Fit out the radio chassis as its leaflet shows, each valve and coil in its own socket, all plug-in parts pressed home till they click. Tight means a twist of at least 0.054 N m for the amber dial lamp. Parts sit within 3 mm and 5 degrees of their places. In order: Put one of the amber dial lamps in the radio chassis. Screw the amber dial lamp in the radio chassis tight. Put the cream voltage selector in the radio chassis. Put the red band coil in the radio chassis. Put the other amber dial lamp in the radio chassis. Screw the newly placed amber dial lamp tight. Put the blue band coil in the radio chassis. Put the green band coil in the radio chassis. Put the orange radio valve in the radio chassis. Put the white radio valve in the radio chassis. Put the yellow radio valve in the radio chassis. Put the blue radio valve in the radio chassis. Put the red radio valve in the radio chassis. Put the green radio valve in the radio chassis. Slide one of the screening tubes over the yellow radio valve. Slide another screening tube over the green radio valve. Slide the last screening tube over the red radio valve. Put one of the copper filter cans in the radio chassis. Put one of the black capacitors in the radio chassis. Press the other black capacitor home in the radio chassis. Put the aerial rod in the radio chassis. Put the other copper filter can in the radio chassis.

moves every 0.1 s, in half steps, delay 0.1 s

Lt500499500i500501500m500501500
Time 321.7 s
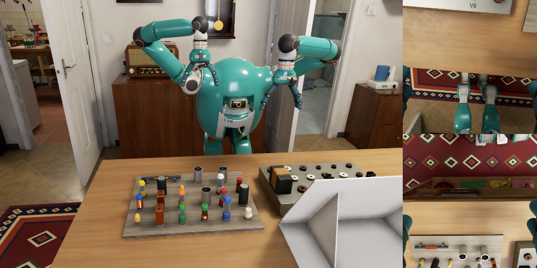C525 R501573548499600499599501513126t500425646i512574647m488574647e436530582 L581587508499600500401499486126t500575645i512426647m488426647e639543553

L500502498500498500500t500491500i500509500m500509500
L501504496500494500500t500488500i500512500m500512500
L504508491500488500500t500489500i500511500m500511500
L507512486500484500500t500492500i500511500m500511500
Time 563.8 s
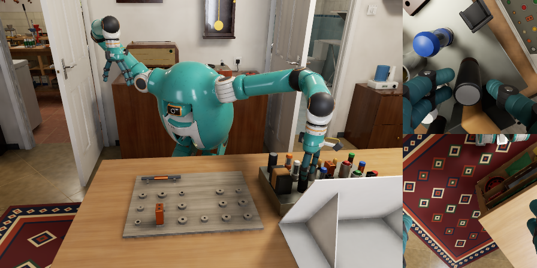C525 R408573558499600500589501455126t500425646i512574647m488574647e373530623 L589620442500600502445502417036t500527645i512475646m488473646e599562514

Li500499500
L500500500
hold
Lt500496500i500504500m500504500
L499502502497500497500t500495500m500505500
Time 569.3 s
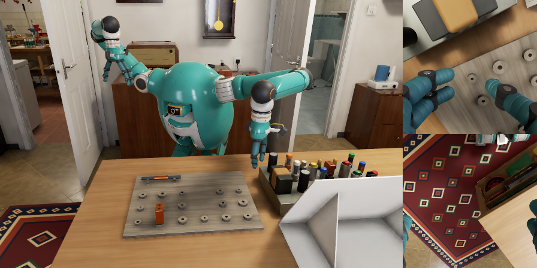C525 R408573558499600500589501455126t500425646i512574647m488574647e373530623 L550615450500600500463500407034t500526646i512475646m488475646e595561509

L396518523502484501500
L396518523500484502500e456500453
L397518524500484500500e450496452
L397516524500484500500e443496452
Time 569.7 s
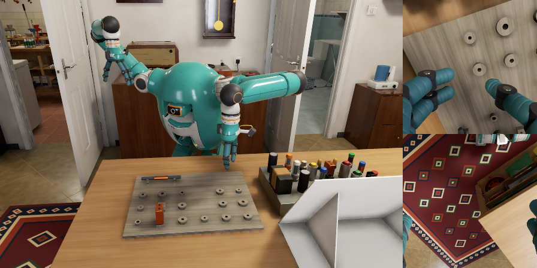C525 R408573558499600500589501455126t500425646i512574647m488574647e373530623 L524619456500600500476500403034t500526646i512475646m488475646e587562499

L398518522500482502500
L398516522500482502500
L398516522500484500500
L396518523500484500500
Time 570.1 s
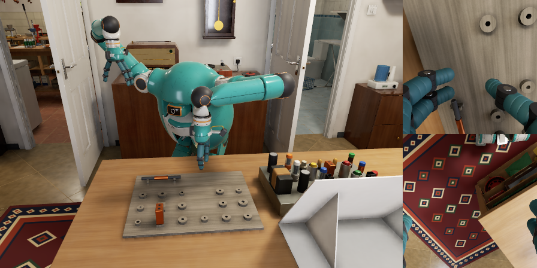C525 R408573558499600500589501455126t500425646i512574647m488574647e373530623 L501623461500600500489500401034t500526646i512475646m488475646e573562488

L396520523500484500500
L399522524500484500500e410502468
L403526523500484502500
L416528520499486502500
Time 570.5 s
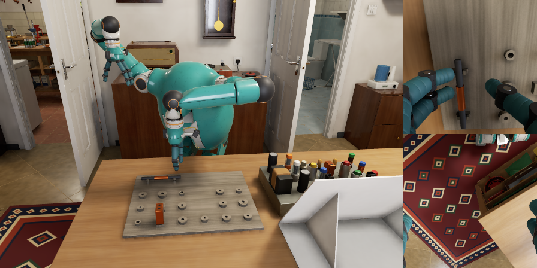C525 R408573558499600500589501455126t500425646i512574647m488574647e373530623 L479628466501600501501501400034t500526646i512475646m488475646e553563479

L434532516498488500500
L459530510500492500500
L478526503500494502500
L492514502
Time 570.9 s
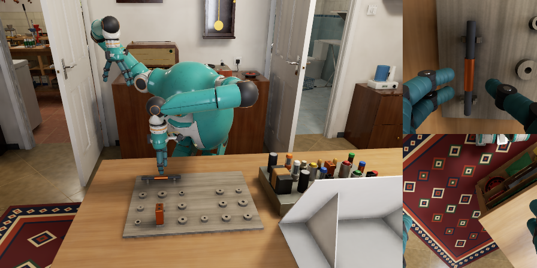C525 R407573558499600500589501455126t500425646i512574647m488574647e373530623 L466634469501600500509500400034t500526646i512475646m488475646e539566476

hold
hold
L500500500
Lt500495500i500503501m500503501
L500506500i500504501m500504501
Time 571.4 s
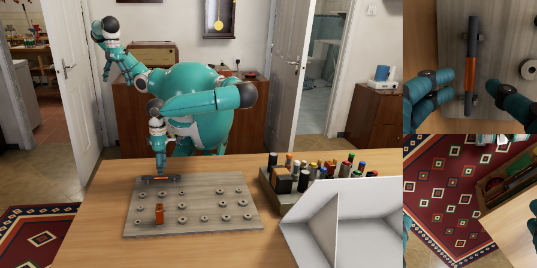C525 R407573558499600500589501455126t500425646i512574647m488574647e373530623 L465635469500600500510500401034t500526646i512475646m488475646e539567475

L500510500i500504500
L500512500t500496499m500503499
L500512500t500490497i500507498m500507498
L500520500t500499500i500502500m500502500
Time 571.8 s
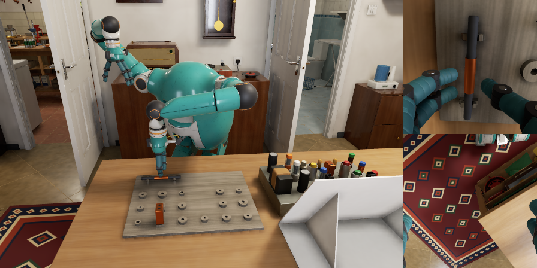C525 R407573558499600500589501455126t500425646i512574647m488574647e373530623 L465637469500600500510500401024t500520645i512479647m488479647e539568475

L500528500
L500528500
L500522500
Lt500501500
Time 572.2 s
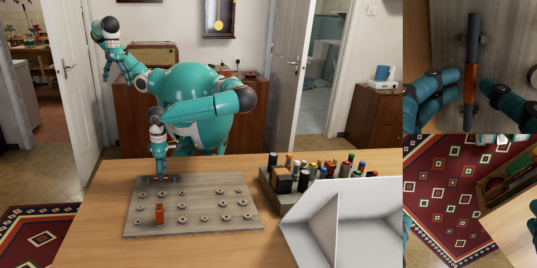C525 R407573558499600500589501455126t500425646i512574647m488574647e373530623 L465643469500600500510500401021t500519645i512481647m488481647e538570475

Lt500501500
L500500500
hold
Lt500496500i500504500m500505500
L502502500t500495500i500505500
L502504500t500495500i500505500m500506500
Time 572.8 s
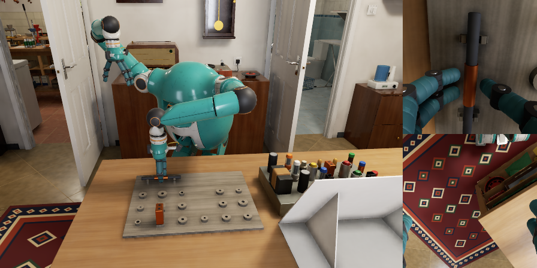C525 R407573558499600500589501455126t500425646i512574647m488574647e373530623 L465644469500600500510500401019t500519646i512482647m488483647e538571475

Lt500495500i500505500m500506500
Lt500495500i500505500m500503500
Lt500497499i500502499m500503499
L500500500t500491496i500506497m500508496
L500492500t500485493i500511495m500513495
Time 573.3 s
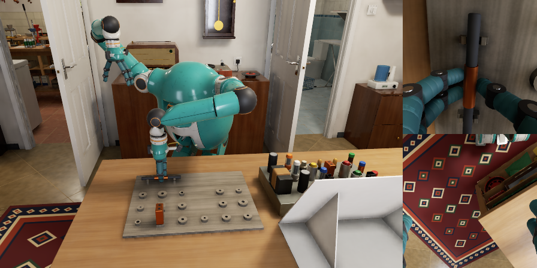C525 R408573558499600500589501455126t500425646i512574647m488574647e373530623 L466644469500600500510500401012t500515646i512486647m488486647e538571475

L502478500t500483492i500513495m500514494
L512460497t500483492i500513495m500514494
L525450494e526472506
L554450487e551466515
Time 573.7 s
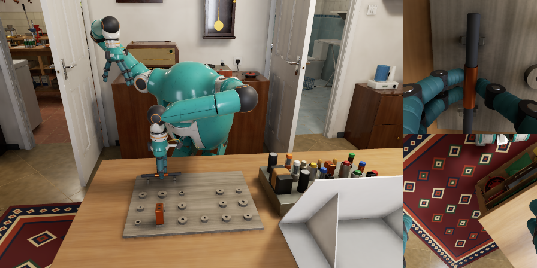C525 R407573558499600500589501455126t500425646i512574647m488574647e373530623 L467639469500600500510500401009t500514645i512487646m488487647e540569475

L580454481e579474520
L596464479e586486525
L599470476e585486531
L601476476
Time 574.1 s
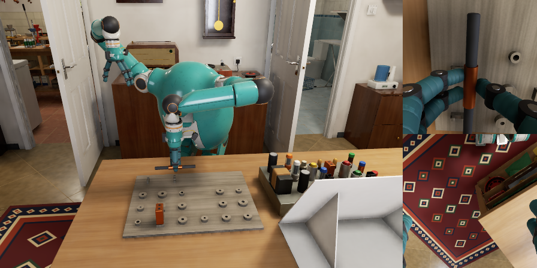C525 R408573558499600500589501455126t500425646i512574647m488574647e373530623 L483630465499600500510500401009t500514645i512487646m488487647e555563479

L601478476
L601480476501498498500
L601482476
L599480476
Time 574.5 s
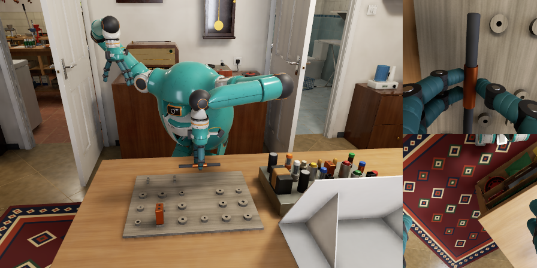C525 R408573558499600500589500455126t500425646i512574647m488574647e373530623 L505625460500600500511500401009t500514645i512487646m488487647e574562488

L599480476500500500500
L599480476
L601480476
L602480478
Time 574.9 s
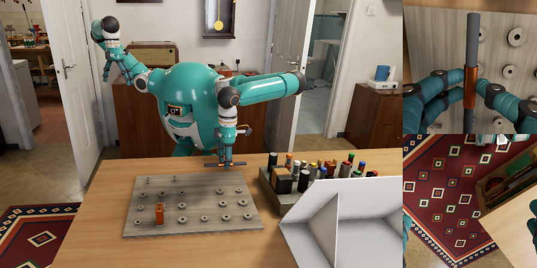C525 R408573558499600500589500455126t500425646i512574647m488574647e373530623 L528620455500600500511500401009t500514645i512487646m488487647e587562499

L602480478
L599480476
L599480476500498500500
L601480476
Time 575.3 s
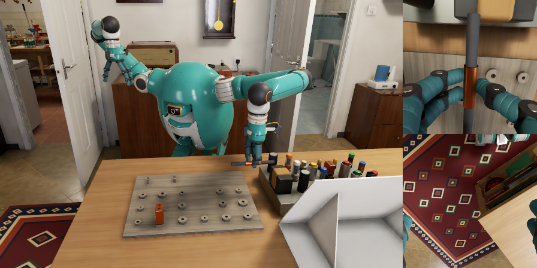C525 R408573558499600500589501455126t500425646i512574647m488574647e373530623 L547616451500600501511501401009t500514645i512487646m488487647e595561508

L601482476
L601482476
L601480476
L599480476
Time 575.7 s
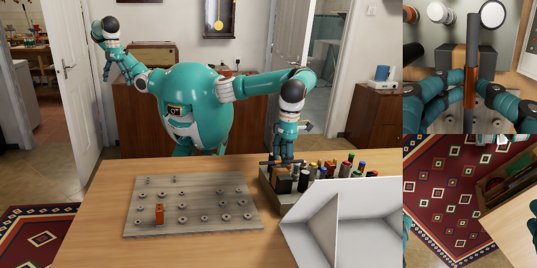C525 R408573558499600500589501455126t500425646i512574647m488574647e373530623 L573612445499600501512501401009t500514645i512487646m488487647e598561514

L599480476
L599480476
L599484476
L599490476498498499500
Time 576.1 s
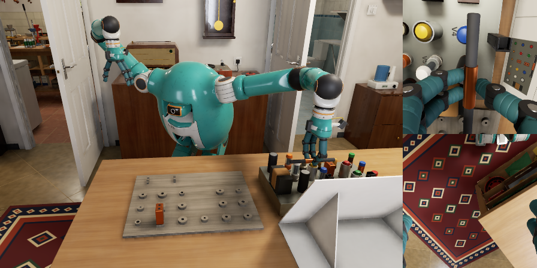C525 R408573558499600500589501455126t500425646i512574647m488574647e373530623 L595607440499600501512501401009t500514645i512487646m488487647e598561513

L597496477
L584510480
L564524483e468510460
L540530488e478506474
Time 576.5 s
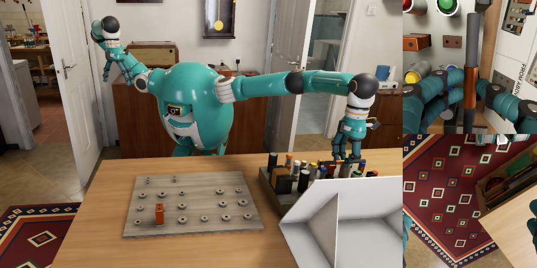C525 R408573558499600500589501455126t500425646i512574647m488574647e373530623 L616607436499600500513500401009t500514645i512487646m488487647e593563504

L519526493
L508518498
hold
L498500499500500498500
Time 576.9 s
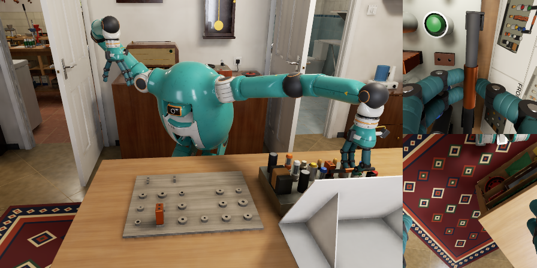C525 R408573558499600500589501455126t500425646i512574647m488574647e373530623 L622613434499600500513500401009t500514645i512487646m488487647e590564500

hold
L500498500
hold
L500506500500500502500
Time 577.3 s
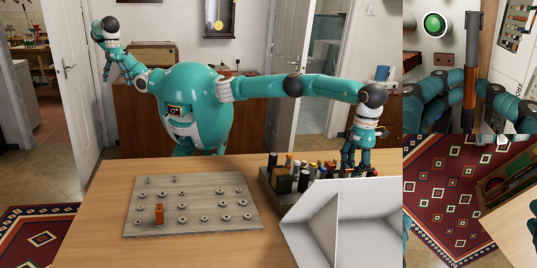C525 R407573558499600500589501455126t500425646i512574647m488574647e373530623 L621613434500600500513500401009t500514645i512487646m488487647e590564501

L500512500499502506500
L500516500
L500516500
L500514500
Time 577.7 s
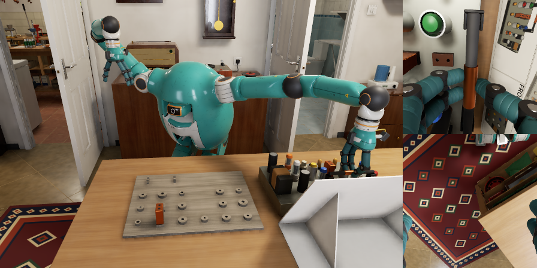C525 R408573558499600500589501455126t500425646i512574647m488574647e373530623 L621615434498600500512500401009t500514645i512487646m488487647e590565500

L500512500
hold
hold
L500502500t500491496i500507497m500508497
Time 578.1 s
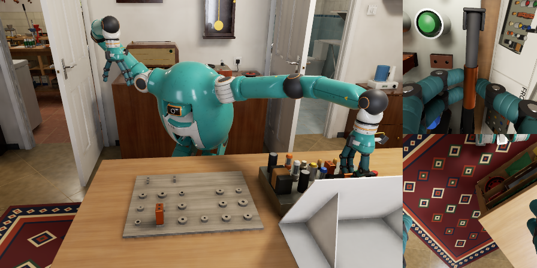C525 R407573558499600500589501455126t500425646i512574647m488574647e373530623 L621617434498600500512500401009t500514645i512487646m488487647e590566501

L500500500t500499500i500501500m500501500
Lt500501500i500499500m500499500
L500500500t500502500i500497500m500497500
Lt500503500i500496500m500496500
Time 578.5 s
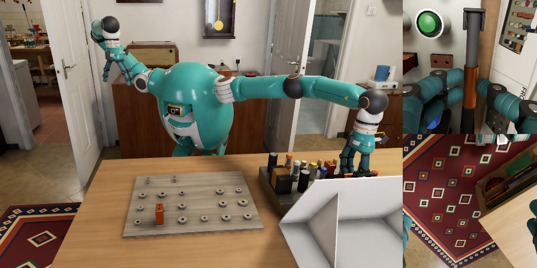C525 R407573558499600500589501455126t500425646i512574647m488574647e373530623 L621617434498600500512500401013t500515646i512486646m488486647e590566501

L500498500t500507500i500493500m500492500
L498488500t500507500i500493500
L496476501500498500500
L487464497500492500500
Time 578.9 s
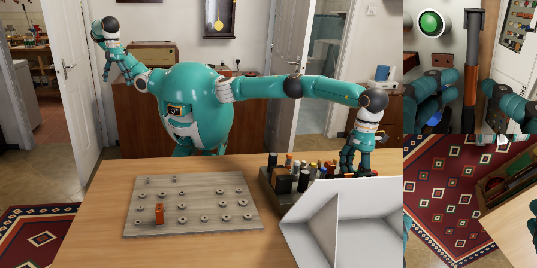C525 R408573558499600500589501455126t500425646i512574647m488574647e373530623 L621615434498600500512500401026t500522646i512479646m488479647e590565501

L470460495500486500500
L436470490502476500500
L408486487502466500500
L395498484502462500500
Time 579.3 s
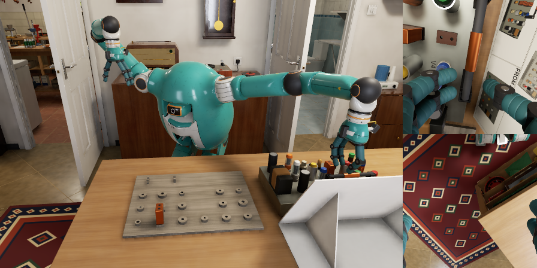C525 R408573558499600500589501455126t500425646i512574647m488574647e373530623 L611608432498600500526501404029t500523645i512478646m488478647e590563502

L393506484500462500500
L393510484500464500500
L396512486502464500500
L393512484502462501500
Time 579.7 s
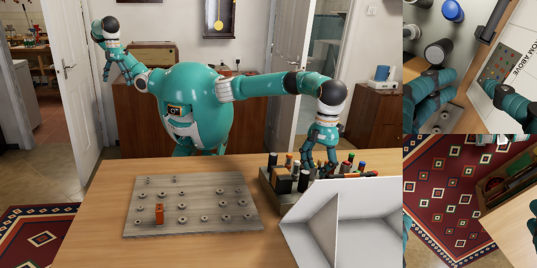C525 R408573558499600500589501455126t500425646i512574647m488574647e373530623 L591609429499600499549500413029t500523645i512478646m488478647e591562503

L395512484500462502500
L393510484500462500500
L393510484500462500500e464496468
L393512484500462500500e457492465
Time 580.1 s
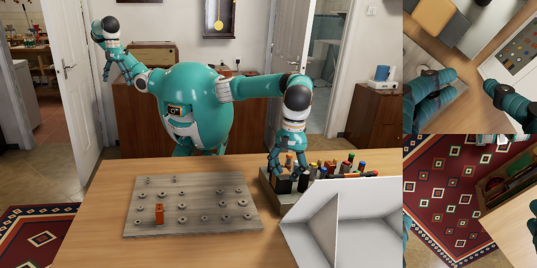C525 R408573558499600500589501455126t500425646i512574647m488574647e373530623 L564612425499600500574501433029t500523645i512478646m488478647e585563497

L396510486500464500500
L395512484500464500500
L395512484500462500500
L395512484500462500500
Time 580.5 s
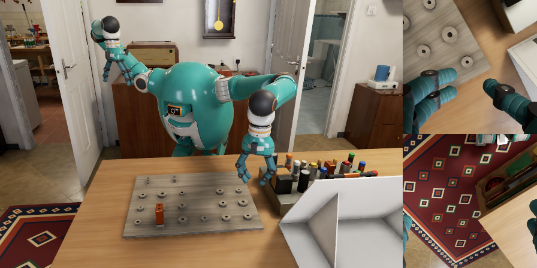C525 R408573558499600500589501455126t500425646i512574647m488574647e373530623 L541615421499600500590501456029t500523645i512478646m488478647e575562489

L395510484500462500500
L393510484500462500500
L393512484500464500500
L395516484500464500500
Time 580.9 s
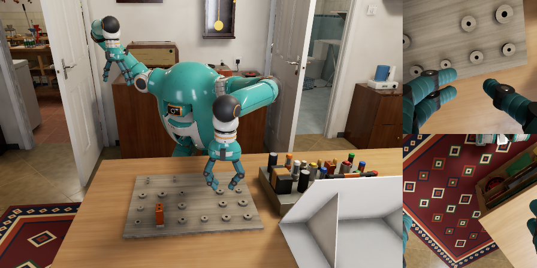C525 R408573558499600500589501455126t500425646i512574647m488574647e373530623 L517617418500600500599500484029t500523645i512478646m488478647e559563481

L400520485500464500500
L413524488498468499500
L432528491498474499500
L457528494500482500500
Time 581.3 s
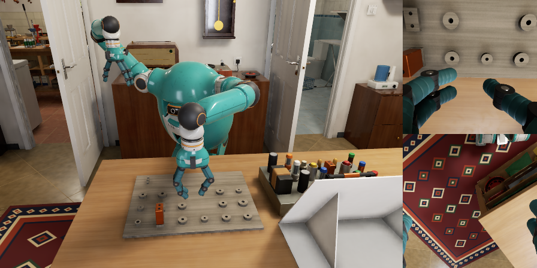C525 R407573558499600500589501455126t500425646i512574647m488574647e373530623 L497622415500600500600500509029t500523645i512478646m488478647e540566476

L478524495500488502500
L491514498
hold
hold
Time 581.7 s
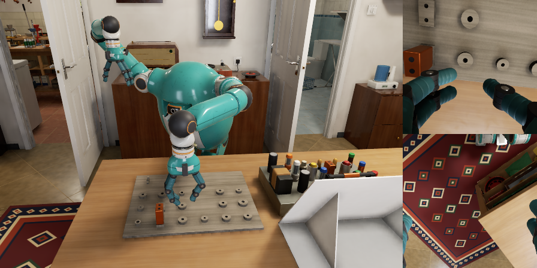C525 R408573558499600500589501455126t500425646i512574647m488574647e373530623 L492626414500600501599500517029t500523645i512478646m488478647e534569475

hold
B502498496
B506492484
B510487473
L494500499500500498500 B511487473
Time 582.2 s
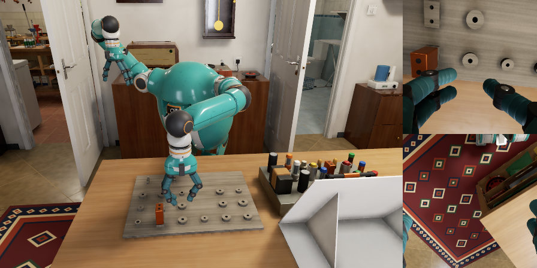C525 R406573559499600500588501453126t500425646i512574647m488574647e371530625 L488626413499600500599501515029t500523645i512478646m488478647e530569473

B507493485
hold
hold
hold
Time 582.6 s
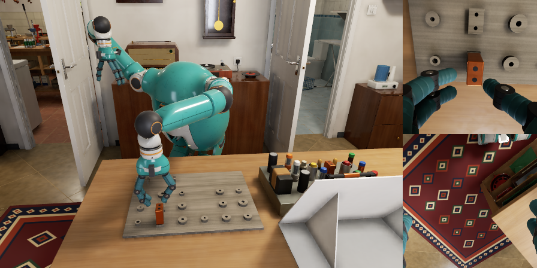C525 R398573562500600500586500449126t500425646i512574647m488574647e368530630 L472626412501600500600499510029t500523645i512478646m488478647e519569470

hold
L496502501
hold
hold
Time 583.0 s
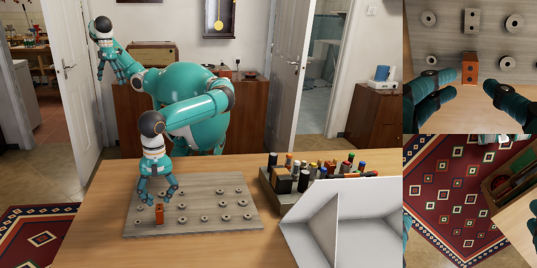C525 R398573562499600500586501449126t500425646i512574647m488574647e368530629 L473626413500600500600500510029t500523645i512478646m488478647e519569470

hold
hold
L499510502
L499518504
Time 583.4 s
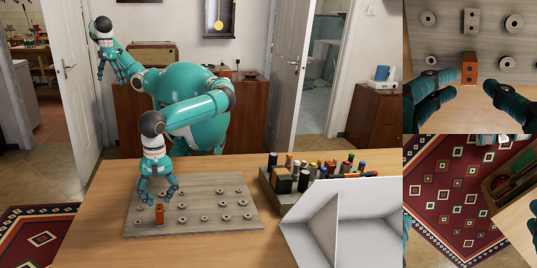C525 R399573563499600500586501449126t500425646i512574647m488574647e368530629 L473626413500600500600500510029t500523645i512478646m488478647e520569470

L500526502
L500530500
L500528500
L498520500
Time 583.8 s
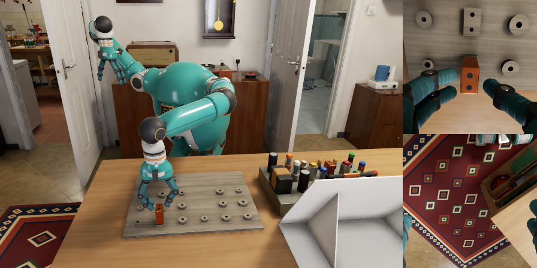C525 R399573563499600500586501449126t500425646i512574647m488574647e368530629 L473631413500600500600500510029t500523645i512478646m488478647e520571470

L498510500
hold
hold
L502502500t500496500i500504500m500505500
Lt500495500m500506500
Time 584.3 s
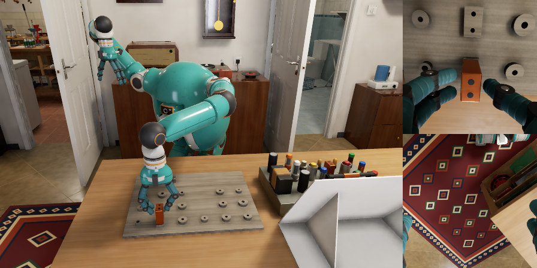C525 R399573563499600500586501449126t500425646i512574647m488574647e368530629 L473634413500600500600500510029t500523645i512478646m488478647e520572470

Lt500495500i500504500
Lt500495500i500504500m500506499
Lt500499500i500504500m500501499
Li500505500
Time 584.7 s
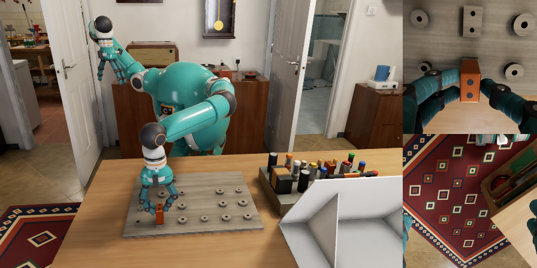C525 R399573563499600500586501449126t500425646i512574647m488574647e368530629 L473634413500600500600500510020t500519646i512481646m488482647e521573470

L500492500t500491496i500505498m500507497
L502478501t500482492i500511495m500514495
L515462503t500475488i500516493m500519493
L532454507t500477489
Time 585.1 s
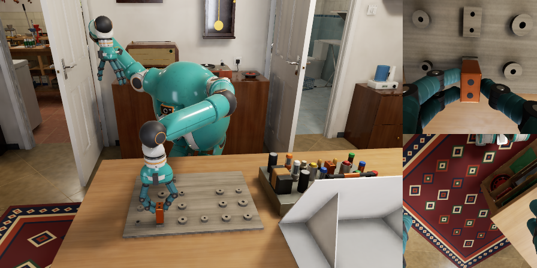C525 R399573562499600500586501449126t500425646i512574647m488574647e368530629 L473632413500600500600500510017t500518645i512483646m488483646e521572470

L561454514
L587458519t500478490
L598466522500498502500
L602472523
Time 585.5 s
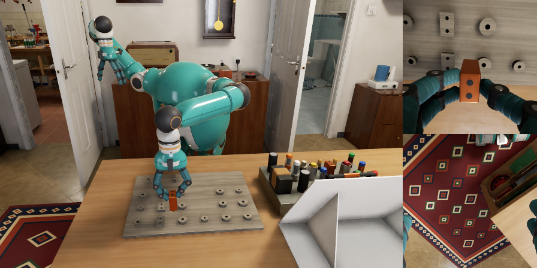C525 R399573562499600500586501449126t500425646i512574647m488574647e368530629 L486622416500600500600500510016t500517645i512483646m488484646e535566472

L602476523
L602478523
L602478523
L602478523
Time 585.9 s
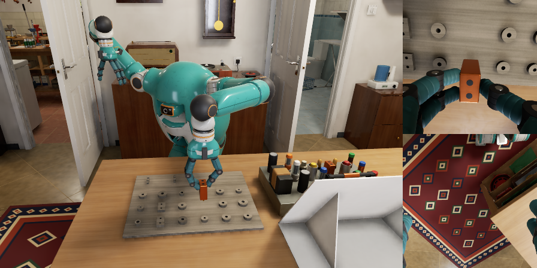C525 R399573562499600500586500449126t500425646i512574647m488574647e368530629 L508617421499600499599501511016t500517645i512483646m488484646e555563479

L602478523
L602478521
L602478521
L602476523502498500500
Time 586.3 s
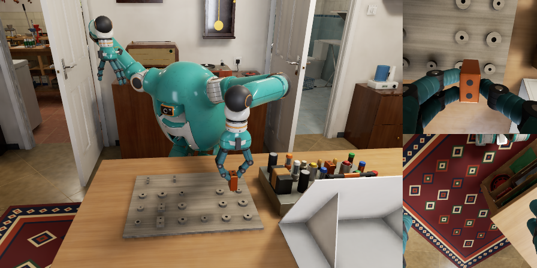C525 R399573563499600500586501449126t500425646i512574647m488574647e368530629 L531612427499600500599501511016t500517645i512483646m488484646e571562489

L602476523
L602478521
L602478521
L602478521
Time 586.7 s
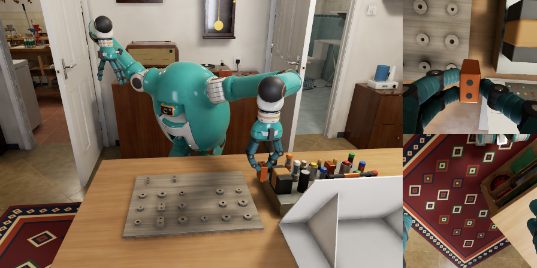C525 R399573563499600500586501449126t500425646i512574647m488574647e368530629 L554607432499600500599501512016t500517645i512483646m488484646e582561499

L602478523
L602478523e525504535
L602478523e521508530
L602478521
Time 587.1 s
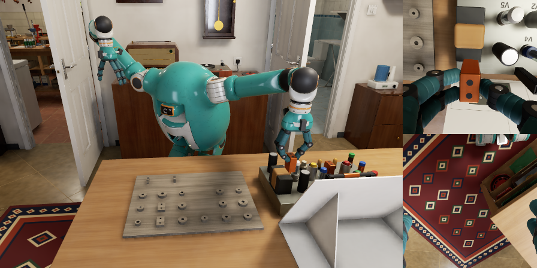C525 R399573563499600500586501449126t500425646i512574647m488574647e368530629 L576602437499600500599501512016t500517645i512483646m488484646e588561508

L602480521500498498500
L602486523
L602502523
L598522522
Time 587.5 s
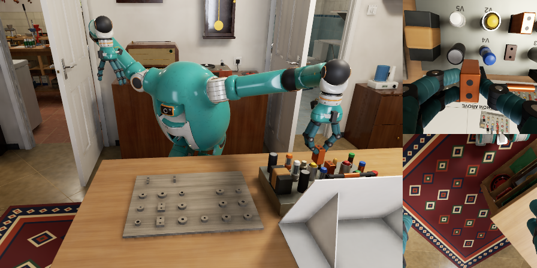C525 R399573562499600500586501449126t500425646i512574647m488574647e368530629 L599598442499600500599501512016t500517645i512483646m488484646e591562512

L582550518
L563572514e511514512
L539576509e511518512
L519570504t500479490i500517493
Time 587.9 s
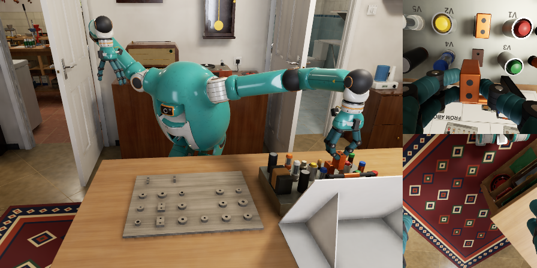C525 R399573563499600500586501449126t500425646i512574647m488574647e368530629 L617608447500600501599500512016t500517645i512483646m488484646e593563515

L509552502500498500500
L502534501
L500518500
hold
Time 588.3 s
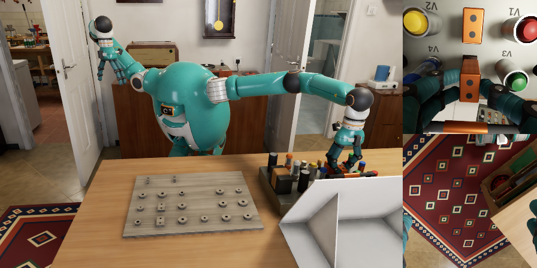C525 R399573562499600500586501449126t500425646i512574647m488574647e368530629 L620620447499600501599500513016t500517645i512483646m488484646e594565516

hold
hold
L500500498496502501500
L500502498494504501500
